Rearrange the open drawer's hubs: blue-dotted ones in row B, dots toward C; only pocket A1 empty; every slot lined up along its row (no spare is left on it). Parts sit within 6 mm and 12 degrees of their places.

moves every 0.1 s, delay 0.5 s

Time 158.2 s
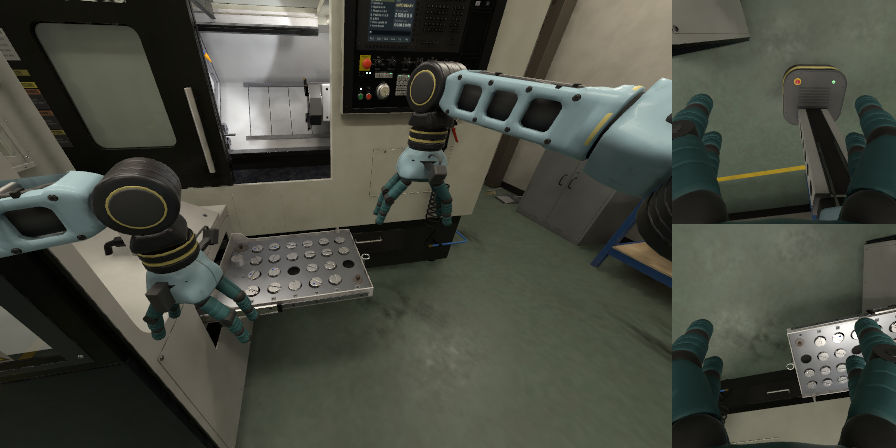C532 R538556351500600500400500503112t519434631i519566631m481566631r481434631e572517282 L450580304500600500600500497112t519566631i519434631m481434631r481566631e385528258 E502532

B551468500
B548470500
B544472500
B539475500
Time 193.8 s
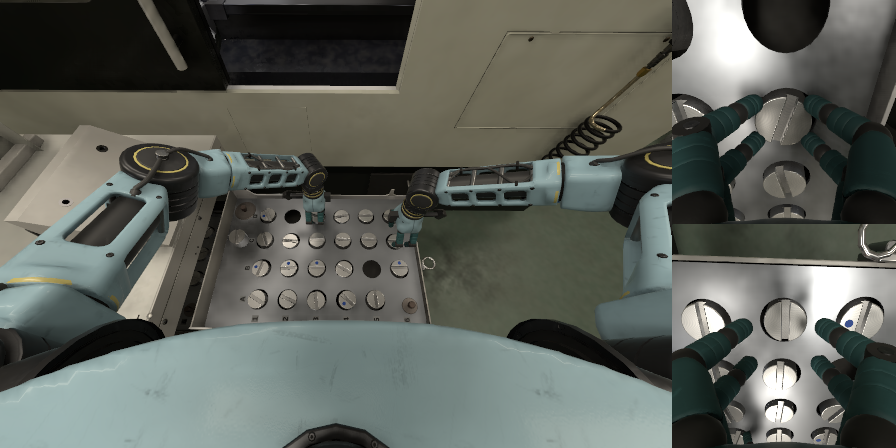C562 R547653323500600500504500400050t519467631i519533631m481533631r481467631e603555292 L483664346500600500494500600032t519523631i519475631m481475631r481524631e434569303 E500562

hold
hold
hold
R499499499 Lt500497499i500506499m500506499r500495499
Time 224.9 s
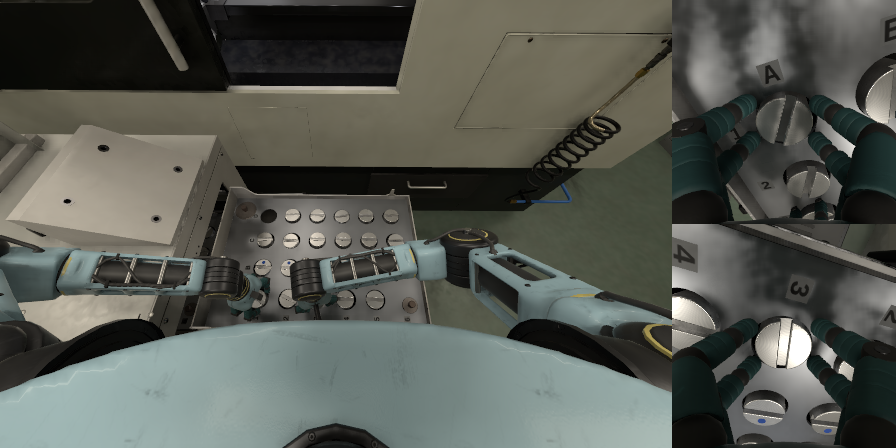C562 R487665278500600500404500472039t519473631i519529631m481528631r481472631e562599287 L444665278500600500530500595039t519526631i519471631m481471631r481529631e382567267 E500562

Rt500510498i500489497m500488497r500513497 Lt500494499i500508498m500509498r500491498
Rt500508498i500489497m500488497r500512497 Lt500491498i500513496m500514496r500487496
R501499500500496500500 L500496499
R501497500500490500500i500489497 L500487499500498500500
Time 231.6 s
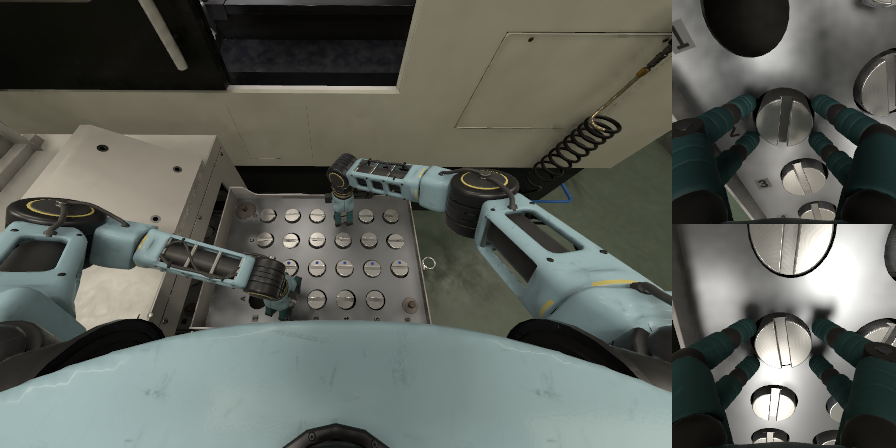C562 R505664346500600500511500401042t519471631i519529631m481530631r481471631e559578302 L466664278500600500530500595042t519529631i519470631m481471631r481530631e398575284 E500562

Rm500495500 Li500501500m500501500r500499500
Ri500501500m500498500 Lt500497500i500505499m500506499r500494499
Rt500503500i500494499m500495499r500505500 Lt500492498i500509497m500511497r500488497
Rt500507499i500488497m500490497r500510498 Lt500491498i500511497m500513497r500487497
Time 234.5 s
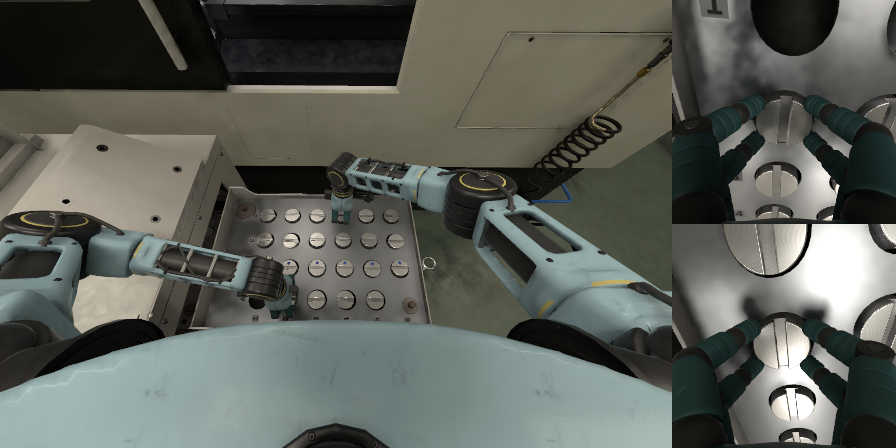C562 R505664346500600500489500401032t519474631i519523630m481522631r481474631e558578301 L466664278500600500492500600030t519523630i519477631m481475631r481525631e396577280 E500562

R509479499t500490500i500513500m500514500r500490500 L501480501t500511500i500488500m500490500r500510500
R521481499t500488500i500516500m500516500r500488500 L500482503t500514500i500485500m500487500r500512500
R539479499t500491500i500513500 L499479507r500510500
R556475499 L498475511t500506500
R567470499 L497470513
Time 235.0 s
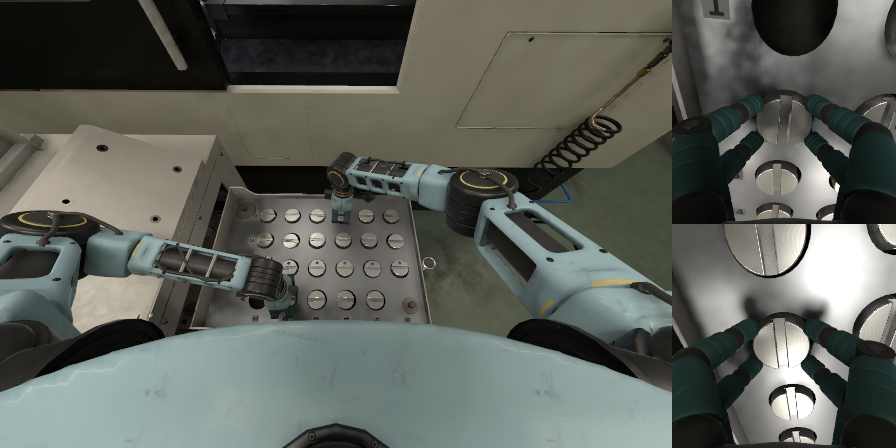C562 R505663346500600500489500401036t519472631i519524631m481524631r481472631e560576302 L465662278500600500492500600033t519525631i519475631m481473631r481527631e395576280 E500562

R570468499e561477488 L497469513
R559467498 L497468511
R545468498 L497469509
R526474499 L498474505
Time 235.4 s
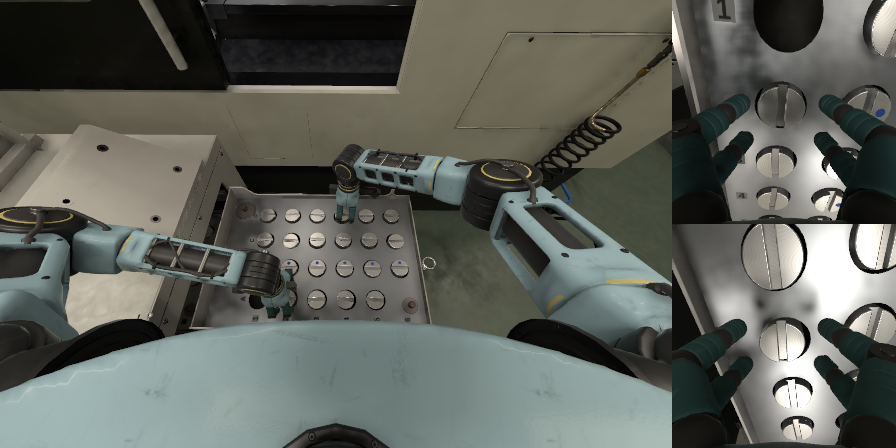C562 R513656347500600500489500401062t519461631i519538631m481538631r481461631e572572303 L465656279501600500492500600060t519538631i519462631m481461631r481538631e394573280 E500562

R513480500 L499481502
L500489500
R501494499
R500497499500500500500
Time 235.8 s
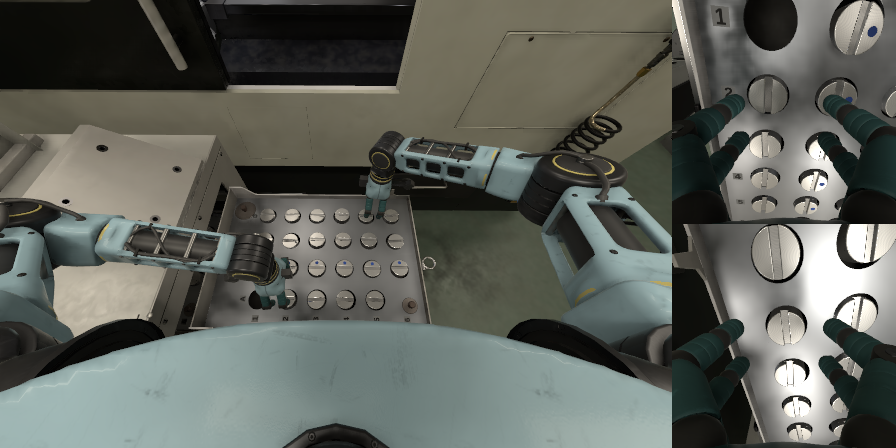C562 R533646347500600501489501401064t519460631i519540631m481540631r481460631e590565299 L464645284501600500492500600063t519539631i519460631m481460631r481540631e390567280 E500562

hold
hold
R501500499
hold
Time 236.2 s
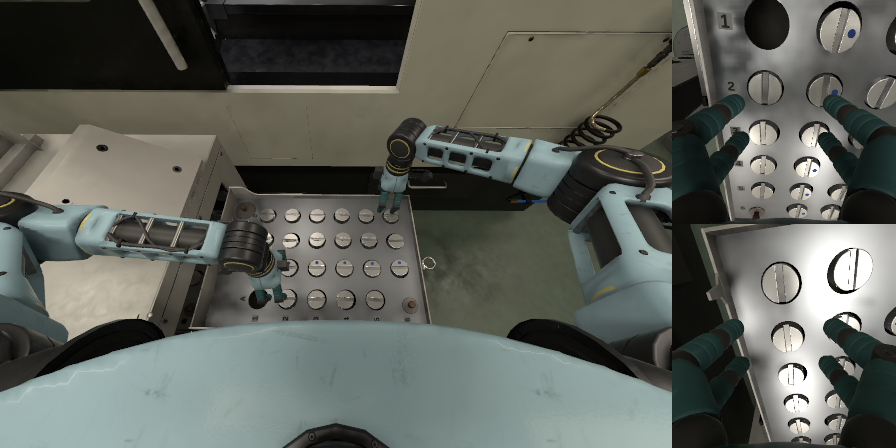C562 R538640347500600500489500401064t519460631i519540631m481540631r481460631e593563298 L463639285500600500492500600063t519539631i519460631m481460631r481540631e390565280 E500562

hold
hold
hold
hold
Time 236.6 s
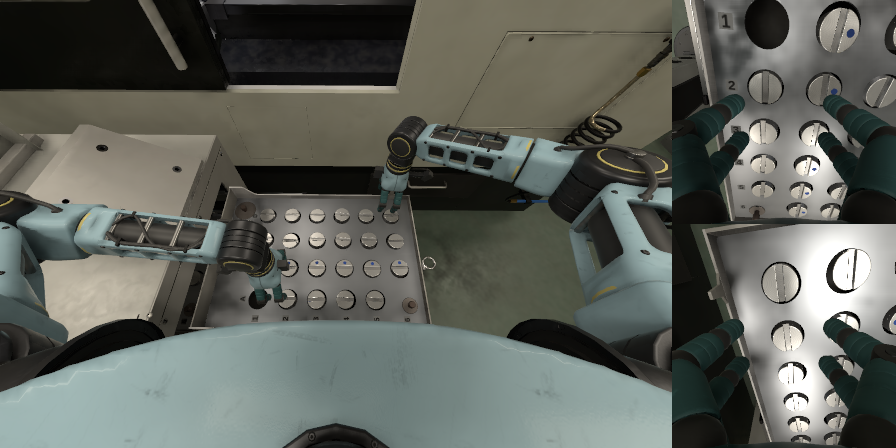C562 R538639347500600500489500401064t519460631i519540631m481540631r481460631e593563298 L464639285500600500492500600063t519539631i519460631m481460631r481540631e390565280 E500562

hold
hold
hold
hold
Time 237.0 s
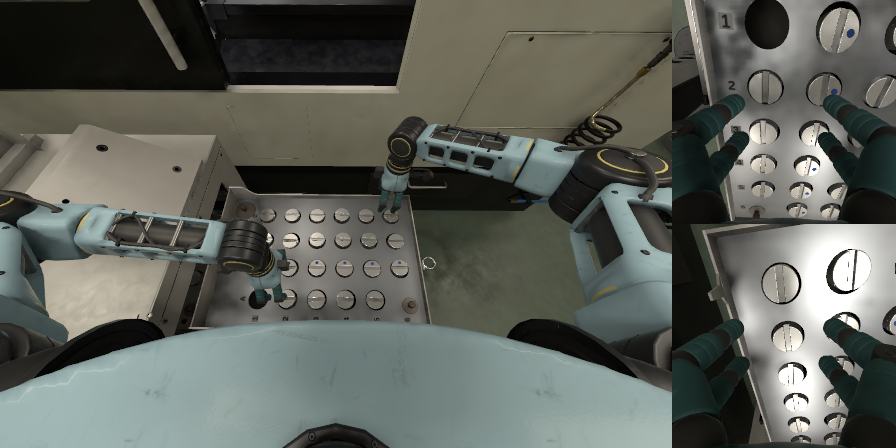C562 R538639347500600500489500401064t519460631i519540631m481540631r481460631e593563298 L463639285500600500492500600063t519539631i519460631m481460631r481540631e390565280 E500562

hold
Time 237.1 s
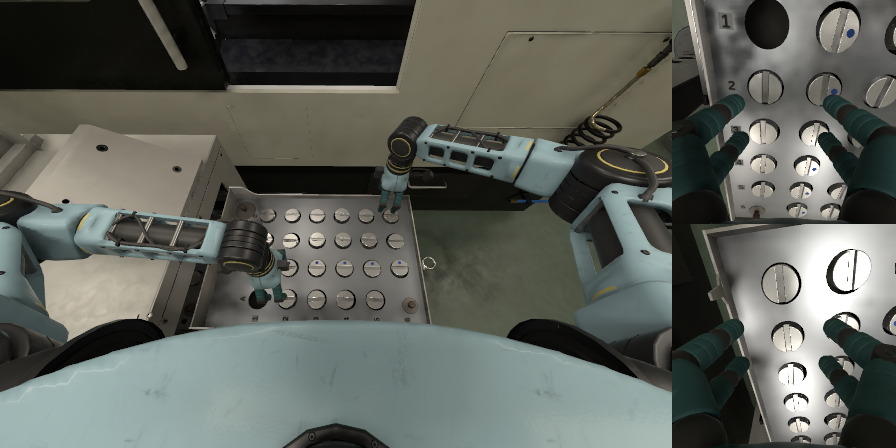C562 R538639347500600500489500401064t519460631i519540631m481540631r481460631e593563298 L464639285500600500492500600063t519539631i519460631m481460631r481540631e390565280 E500562

hold
hold
hold
hold
hold
hold
R500499499
done
